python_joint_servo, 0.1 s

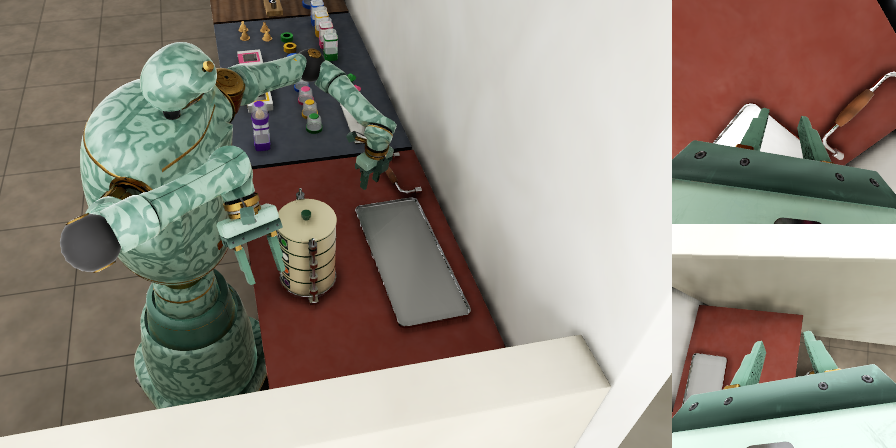R joints 157 49 -120 132 -121 115 -106, 406 -272 1185, 43 -37 -82, -65 -76 0, 54. L joints 79 67 -89 98 -129 98 -26, 437 409 859, -11 6 -99, 48 88 0, 42. Torso joints 316. Base. Camera 777 -999 2134, -21 67 -71, 95 32 2
right.servo_j([2.748, 0.849, -2.088, 2.307, -2.109, 2.011, -1.855])
right.gripper.move(0.054)
left.servo_j([1.379, 1.174, -1.558, 1.708, -2.256, 1.707, -0.462])
left.gripper.move(0.042)
torso.move(0.316)
base.move(0.000, 0.000, 0.000)

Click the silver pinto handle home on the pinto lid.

left.servo_j([1.369, 1.210, -1.555, 1.617, -2.215, 1.614, -0.695])
